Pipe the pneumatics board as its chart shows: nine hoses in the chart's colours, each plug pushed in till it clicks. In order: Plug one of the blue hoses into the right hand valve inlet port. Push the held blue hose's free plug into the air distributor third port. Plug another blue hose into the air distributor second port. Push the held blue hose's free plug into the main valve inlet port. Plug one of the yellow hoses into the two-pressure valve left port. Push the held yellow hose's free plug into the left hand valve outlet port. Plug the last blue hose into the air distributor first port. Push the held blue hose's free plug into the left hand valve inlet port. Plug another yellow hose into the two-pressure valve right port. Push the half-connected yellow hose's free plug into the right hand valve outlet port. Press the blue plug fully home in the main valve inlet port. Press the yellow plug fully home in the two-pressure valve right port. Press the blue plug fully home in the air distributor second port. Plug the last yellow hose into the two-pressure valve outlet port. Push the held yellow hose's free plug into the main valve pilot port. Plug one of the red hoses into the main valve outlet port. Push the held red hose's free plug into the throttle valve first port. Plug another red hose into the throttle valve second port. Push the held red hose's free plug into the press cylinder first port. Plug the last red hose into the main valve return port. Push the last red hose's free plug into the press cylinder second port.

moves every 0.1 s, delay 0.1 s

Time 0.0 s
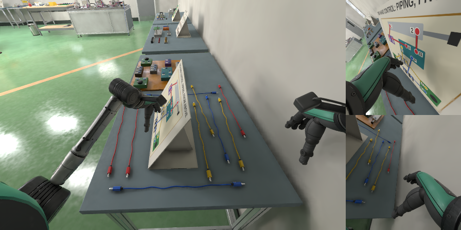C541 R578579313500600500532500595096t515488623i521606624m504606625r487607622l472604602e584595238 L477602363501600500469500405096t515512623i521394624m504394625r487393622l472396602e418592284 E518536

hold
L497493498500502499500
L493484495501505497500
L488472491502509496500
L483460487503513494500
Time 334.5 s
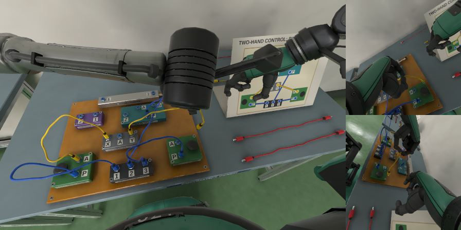C554 R548576322501600500402501518045t519509619i516590623m505549600r490540566l479539560e624521255 L511572311517598504518500402000t518461606i519449608m507455563r490457556l478458551e422528292 E489549

Rt498484501i505510500m501546516
Rt499493499i503503499m501525502
Rm501511499
Rt499500500i501498501m500502499
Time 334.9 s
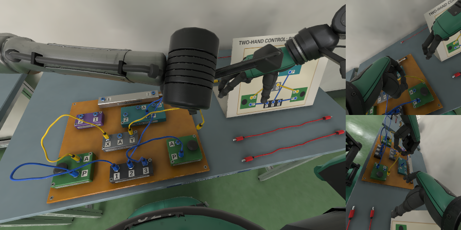C554 R548576322501600500402501518096t516488623i523605624m506604626r490540566l479539560e624521255 L511572311517598504518500402000t518461606i519449608m507455563r490457556l478458551e422528292 E489549

Rt499506501i501492501m500493500
Rt499511501i500486501m500488500
Rt499511501i500487500m500488500
Rt500512500i500489500m500488500
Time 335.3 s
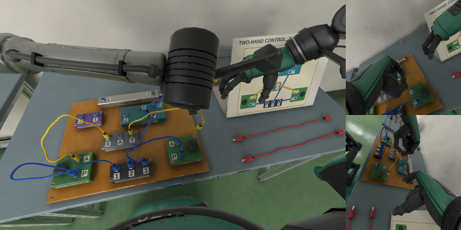C554 R548576322501600500402501518084t515496624i523594626m506596625r490540566l479539560e624521255 L511572311517598504518500402000t518461606i519449608m507455563r490457556l478458551e422528292 E489549

Rt500512500i500488500m500488500
Rt500511500i500488500m500488500
Rt500512500i500489500m500488500
Rt500511500i500489500m500488500
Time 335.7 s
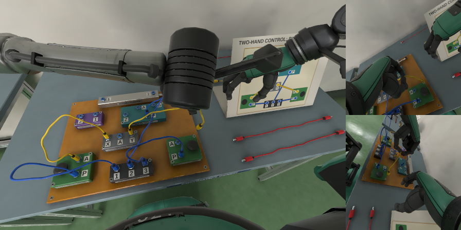C554 R548576322501600500402501518056t515510625i523579625m506581625r490540566l479539560e624521255 L511572311517598504518500402000t518461606i519449608m507455563r490457556l478458551e422528292 E489549

Rt500510500i500495500m500495500
Rt500508500i500495500m500495500
Rt500501500r500500499l500500499
Rt501505499i500494499m500494499r500500498l500501498
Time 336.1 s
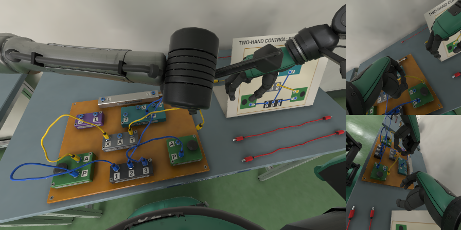C554 R548576322501600500402501518035t515521625i524571626m506572625r490540566l479539560e624521255 L511572311517598504518500402000t518461606i519449608m507455563r490457556l478458551e422528292 E489549

Rt500500499i500499500m500499500r500501500l500501500
Rt500505499i500498499m500498499r500501500l500501500
Rt500500501i500502500m500501500r500500501l500500501
hold
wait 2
